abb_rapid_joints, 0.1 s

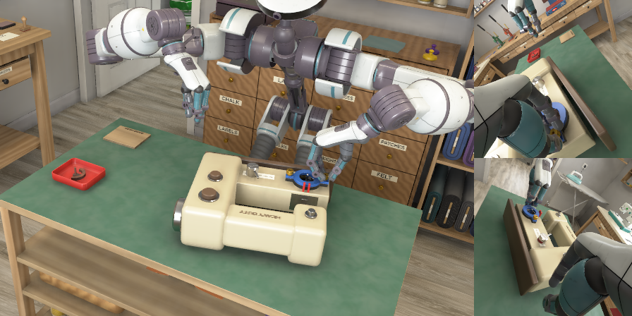R joints 125 45 -62 110 96 -79 3, 687 -70 205, 1 -1 -100, 46 89 0, 5, tips 22 40 153, 24 77 155, 9 54 93. L joints 143 71 -94 103 125 -72 -46, 676 323 139, 1 -2 -100, -22 97 -2, 6, tips 20 -42 154, 34 -69 155, 8 -68 155. Torso joints 278. Base. Camera 1873 537 874, -80 -31 -52, -41 91 8
T_ROB_R: MoveAbsJ [124.8,45.3,-62.1,109.9,95.9,-78.7,3.5], vmax, fine, tool0;
T_ROB_R: g_MoveTo 5.1;
T_ROB_R: Set_thumb [21.7,40.1,153.0];
T_ROB_R: Set_index [23.5,76.8,155.3];
T_ROB_R: Set_middle [8.7,54.4,92.8];
T_ROB_L: MoveAbsJ [143.0,70.5,-94.3,103.0,124.5,-72.3,-46.0], vmax, fine, tool0;
T_ROB_L: g_MoveTo 5.8;
T_ROB_L: Set_thumb [20.5,-42.1,153.7];
T_ROB_L: Set_index [34.1,-68.6,154.6];
T_ROB_L: Set_middle [8.2,-67.8,154.6];
Set_torso [277.7];
Set_base [0.0,0.0,0.0];

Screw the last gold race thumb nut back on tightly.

T_ROB_R: MoveAbsJ [124.8,45.3,-62.1,109.9,96.0,-78.7,3.5], vmax, fine, tool0;
T_ROB_R: Set_thumb [21.9,40.2,153.0];
T_ROB_R: Set_middle [8.7,54.5,92.3];
T_ROB_L: MoveAbsJ [140.7,63.8,-93.2,94.3,133.4,-87.6,-70.7], vmax, fine, tool0;
T_ROB_L: g_MoveTo 0.0;
T_ROB_L: Set_thumb [22.3,-59.1,148.8];
T_ROB_L: Set_index [32.0,-59.6,151.4];
T_ROB_L: Set_middle [8.2,-59.5,150.7];
Set_base [0.0,0.1,0.0];
